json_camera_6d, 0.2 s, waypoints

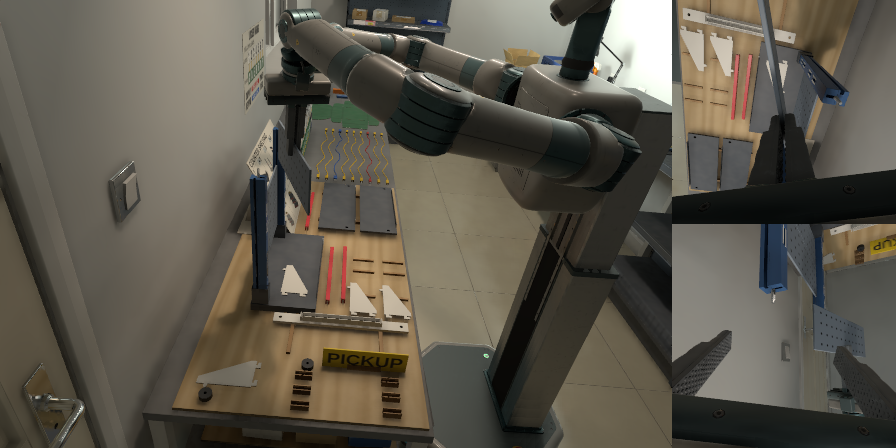R -124 -371 1265, -43 79 -44, 86 21 -46, 126. L -96 -170 1001, -12 75 65, -95 10 -29, 4. Base. Camera 861, 7 -85 -53
{"right": {"position": [-0.124, -0.371, 1.265], "rotation": [0.272, 0.578, 0.770, 0.862, 0.209, -0.462], "gripper": 0.126}, "left": {"position": [-0.096, -0.170, 1.001], "rotation": [0.287, 0.654, -0.699, -0.950, 0.102, -0.295], "gripper": 0.004}, "base": [0.000, 0.000, 0.000]}

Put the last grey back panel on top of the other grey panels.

{"right": {"position": [-0.124, -0.371, 1.265], "rotation": [0.272, 0.577, 0.770, 0.862, 0.209, -0.461], "gripper": 0.126}, "left": {"position": [-0.128, -0.234, 1.018], "rotation": [0.094, 0.667, -0.739, -0.991, -0.008, -0.133], "gripper": 0.000}, "base": [0.000, 0.000, 0.000]}
